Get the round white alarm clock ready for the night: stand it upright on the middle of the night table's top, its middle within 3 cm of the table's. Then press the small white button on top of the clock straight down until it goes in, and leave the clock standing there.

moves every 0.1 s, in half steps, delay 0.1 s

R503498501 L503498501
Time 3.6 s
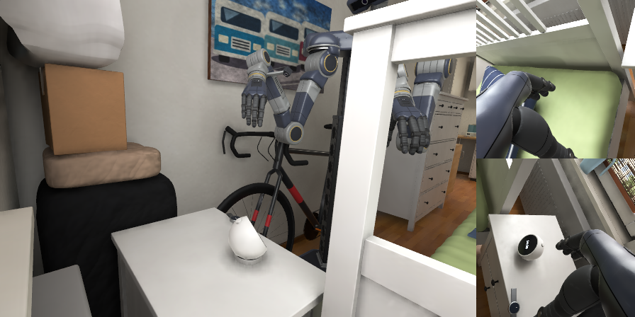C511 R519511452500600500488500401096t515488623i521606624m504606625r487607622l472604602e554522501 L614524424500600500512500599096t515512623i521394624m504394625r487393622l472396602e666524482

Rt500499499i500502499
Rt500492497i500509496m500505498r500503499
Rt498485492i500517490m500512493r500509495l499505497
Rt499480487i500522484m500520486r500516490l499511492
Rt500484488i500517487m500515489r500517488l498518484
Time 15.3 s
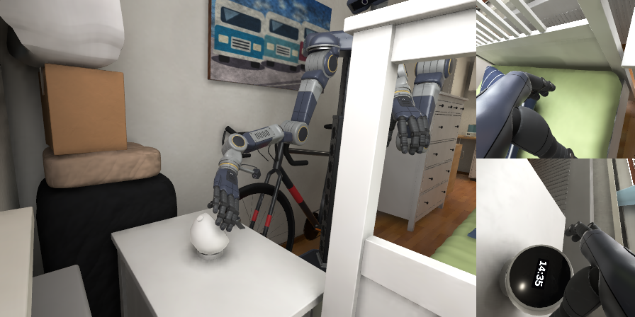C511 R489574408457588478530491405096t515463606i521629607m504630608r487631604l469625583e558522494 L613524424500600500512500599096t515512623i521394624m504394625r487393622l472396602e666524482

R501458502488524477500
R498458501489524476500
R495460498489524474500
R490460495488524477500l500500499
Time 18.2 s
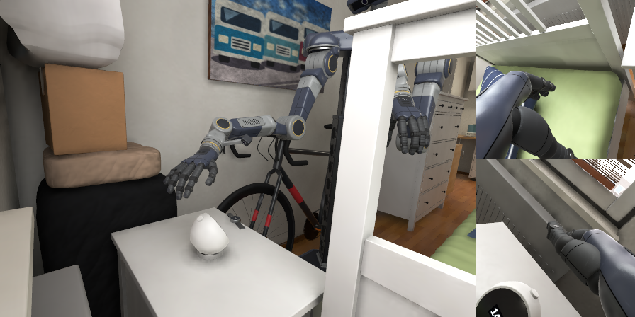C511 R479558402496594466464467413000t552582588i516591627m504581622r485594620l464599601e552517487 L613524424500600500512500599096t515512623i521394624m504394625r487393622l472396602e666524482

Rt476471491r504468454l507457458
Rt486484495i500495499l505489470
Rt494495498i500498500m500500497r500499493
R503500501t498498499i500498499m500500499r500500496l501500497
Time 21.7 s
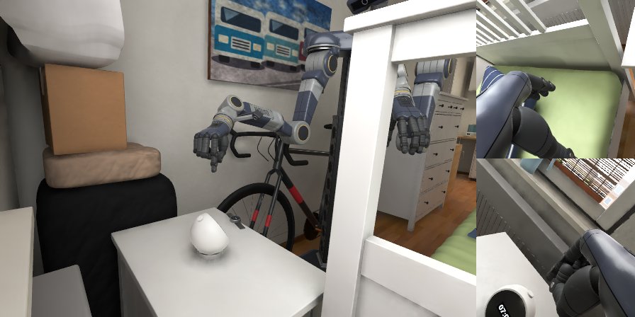C511 R487540411496594466464467413000t521545585i517553626m506543577r490540567l478538560e558522492 L613524424500600500512500599096t515512623i521394624m504394625r487393622l472396602e666524482

Rt495449533i504543498m498555544r497544553l497525546
Rt496455515i505530496m499553529r498561541l493560538
Rt498472500i503517496m500536508r499552517l494562515
Rt499488498m500518500r500524501l498537497
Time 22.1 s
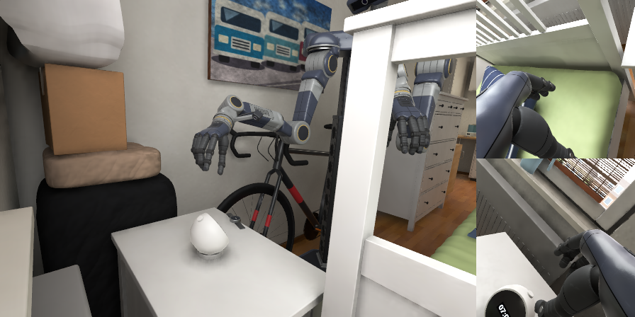C511 R487540411496594466464467413088t515495625i520601626m504594626r488587624l473578610e558522492 L613524424500600500512500599096t515512623i521394624m504394625r487393622l472396602e666524482

Ri500503499r500513498l500516494
hold
hold
hold
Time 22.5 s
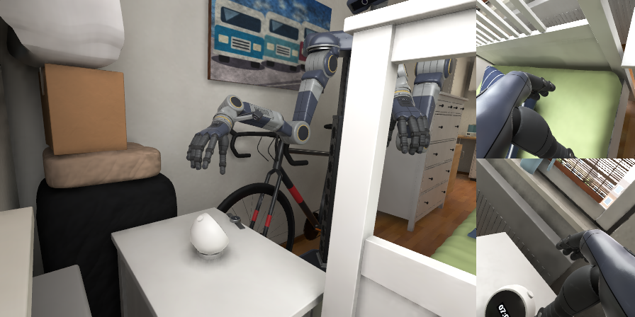C511 R487540411496594466464467413096t515488623i521606624m504606625r488606622l472604602e558522492 L613524424500600500512500599096t515512623i521394624m504394625r487393622l472396602e666524482

hold
hold
hold
hold
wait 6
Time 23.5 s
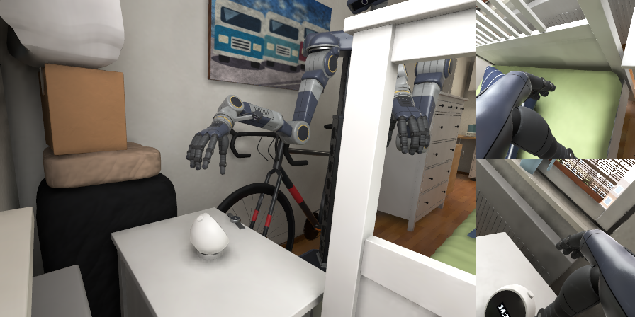C511 R487540411496594466464467413096t515488623i521606624m504606625r488606622l472604602e558522492 L613524424500600500512500599096t515512623i521394624m504394625r487393622l472396602e666524482

hold
hold
hold
hold
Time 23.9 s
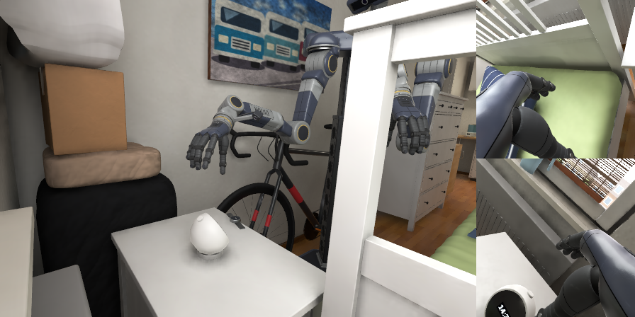C511 R487540411496594466464467413096t515488623i521606624m504606625r488606622l472604602e558522492 L613524424500600500512500599096t515512623i521394624m504394625r487393622l472396602e666524482

done
